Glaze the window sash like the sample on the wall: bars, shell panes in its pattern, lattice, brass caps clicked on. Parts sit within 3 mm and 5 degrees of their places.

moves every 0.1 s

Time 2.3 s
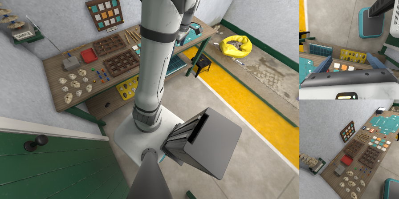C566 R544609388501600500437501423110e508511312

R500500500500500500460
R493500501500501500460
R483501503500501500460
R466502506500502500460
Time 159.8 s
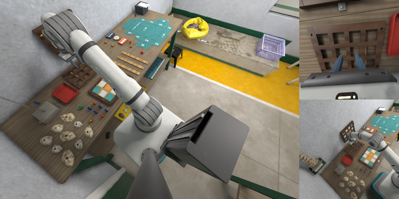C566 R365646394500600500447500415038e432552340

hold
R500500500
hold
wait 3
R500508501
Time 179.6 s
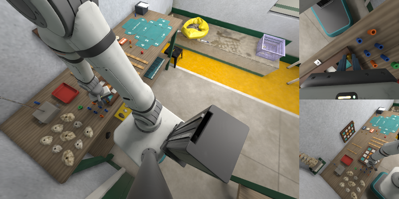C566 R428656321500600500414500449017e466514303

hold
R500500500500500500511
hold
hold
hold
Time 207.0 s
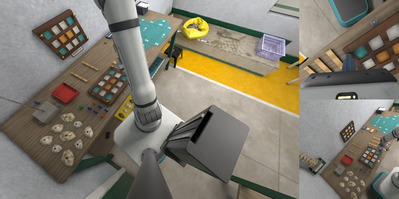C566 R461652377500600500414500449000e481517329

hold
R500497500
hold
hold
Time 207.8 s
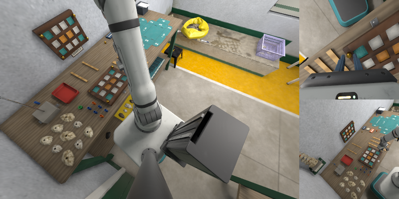C566 R461653377500600501414500449025e481517328

R500509500
R500510500
hold
hold
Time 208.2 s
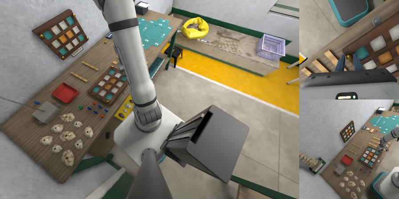C566 R461656377500600500414500449025e480519331

hold
R500500499500500500475
hold
hold
R500500500
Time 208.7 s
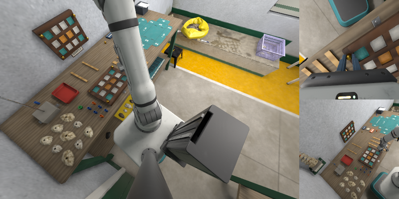C566 R461656377500600501414500449017e480519331

hold
hold
hold
R500499500
hold
R500498500
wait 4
R500500500
hold
hold
hold
R500500500500500500511
hold
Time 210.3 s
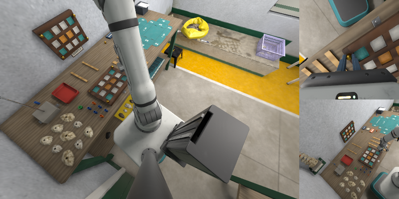C566 R461656377500600500414500449021e480519331

hold
hold
R499497501
R497491505501500500500
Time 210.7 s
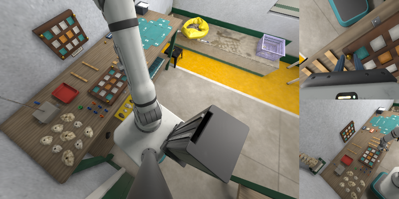C566 R461655377500600500414500449028e480519331

R490485515502500501500
R479482531505500503500
R469483546506500504500
R464485555508500505500
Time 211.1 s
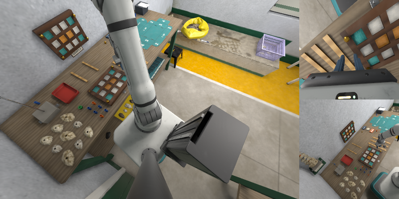C566 R452648391496600507414500449028e479519331

R462488558508500505500
R461492559509500506500
R460496559509500506500
R460499559509500506500
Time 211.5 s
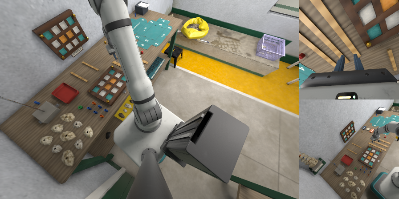C566 R436645415489598518414500449028e473525340

R460499559509500505500
R460500560510500505500
R460500560510500506500
R461500560509500506500
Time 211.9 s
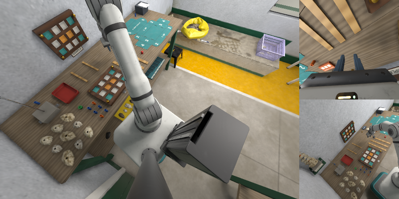C566 R421645438482594530414500449028e466536351

R461502560509500506500
R460506560510500505500
R460510558510500505500
R462512557509500505500
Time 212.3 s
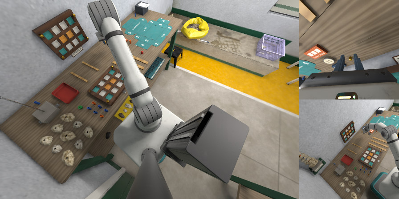C566 R405647462476588541414501449028e459553362

R467513550508500505500
R477511537506500504500
R486507522504500503500
R495503509
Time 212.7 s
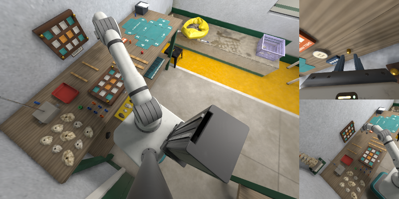C566 R396651475472584547414500449028e454570370

hold
R500500500
hold
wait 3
R498506503
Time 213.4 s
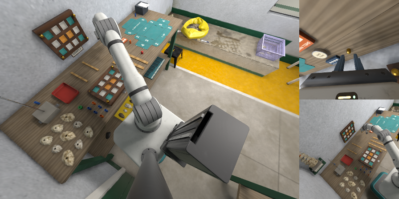C566 R396651475472584547414500449028e454571370

R496513507
R494522512
R494524514
R495520511
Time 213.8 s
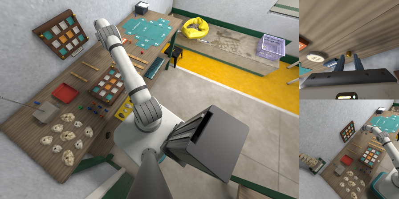C566 R394658479472584547414500449028e452582373

R496512507
R498504503
hold
hold
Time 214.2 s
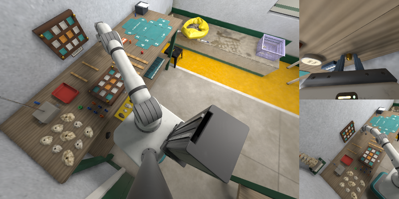C566 R393662481472584547414500449028e451587375

R500500500501500500472
hold
R500499499500500500500
hold
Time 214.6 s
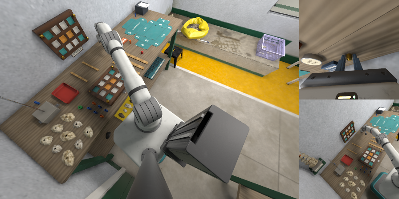C566 R393662481472584547414500449018e451587374

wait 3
R500500500
hold
hold
R503493496
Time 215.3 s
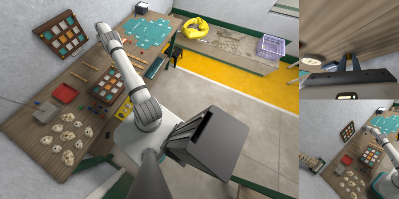C566 R393662481472584547414500449017e451587374

R505485492
R508471487
R508463481498501499500
R506464468494502496500
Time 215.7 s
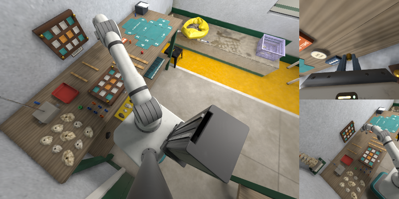C566 R396650475473584546414500450017e453573371

R503471454488504493500
R501481440483506491500
R501486431480507490500
R501490426481508490500
